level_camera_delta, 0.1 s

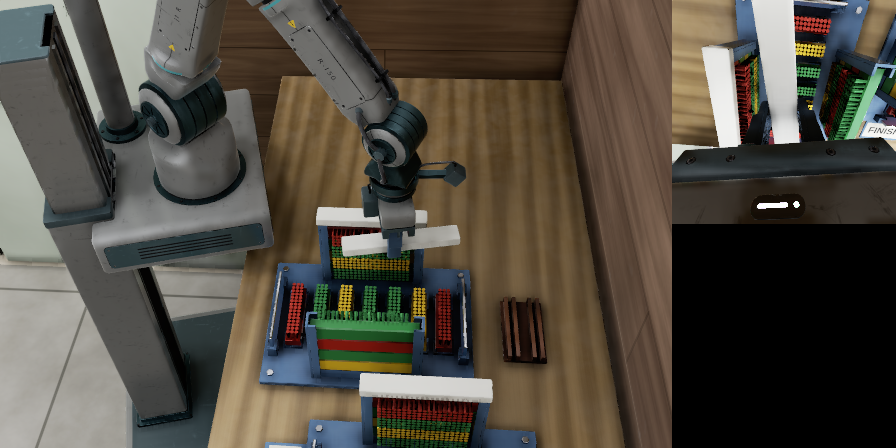R 48 922 772, 0 100 1, 10 1 -100, 28. Base. Camera 1928, -3 75 66, 100 4 0

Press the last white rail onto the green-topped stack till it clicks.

R468505457499511500472 B500500500
